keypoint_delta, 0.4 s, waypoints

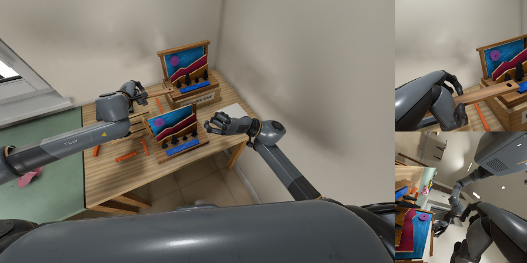R 51 421 331, -73 8 68, -64 -43 -64, 30, tips 17 15 108, 27 78 109, 6 44 75, -13 40 67. L -232 448 465, 25 87 42, 45 28 -85, 8, tips 17 -29 107, 25 -62 109, 6 -45 63, -14 -43 56. Base. Head -4 57. Camera 637, 0 84 54, 100 0 0

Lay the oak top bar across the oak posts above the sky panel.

R500500500503502503497498497t500500500i500500499m500500500r500500499 L601491435473484547478482529t502492497i499509496m500500500r500500500 B500500500
